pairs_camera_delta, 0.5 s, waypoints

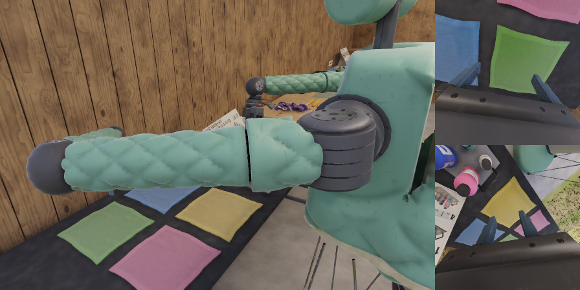R 148 -48 1290, -9 99 11, 41 13 -90, 48. L -378 163 1173, 5 92 39, -60 34 -73, 110. Base. Camera 774, -5 -92 -39

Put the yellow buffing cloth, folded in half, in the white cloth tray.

R: position x=-94 y=+29 z=-60 rotation rx=+16.8 ry=-25.9 rz=-14.9 | L: position x=+7 y=+2 z=+0 rotation rx=+0.1 ry=+1.6 rz=+0.7 | base forward=+0 left=+0 turn_left=+0.0
